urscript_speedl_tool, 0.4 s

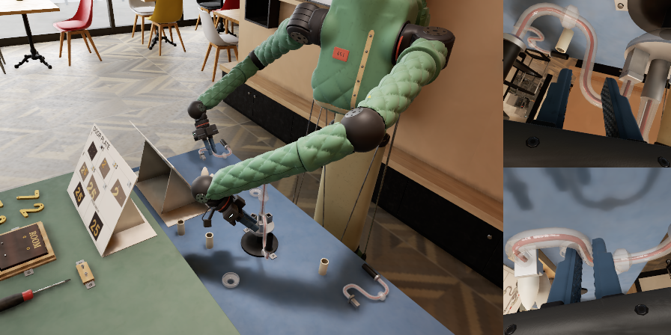R -136 948 1552, 38 81 -45, 77 -1 64, 12. L 52 858 955, 76 64 -2, -13 19 97, 30. Base. Camera 1028, 3 55 83, 100 -5 0

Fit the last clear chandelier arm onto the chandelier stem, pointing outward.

speedl(in_tool([-0.119, -0.040, -0.028, -0.37, 0.38, -0.48]), a=5) # right
rq_move(255) # right
speedl(in_tool([-0.112, -0.061, -0.030, -0.42, 0.20, -0.45]), a=5) # left
rq_move(184) # left
set_base([0.000, 0.000, 0.000])
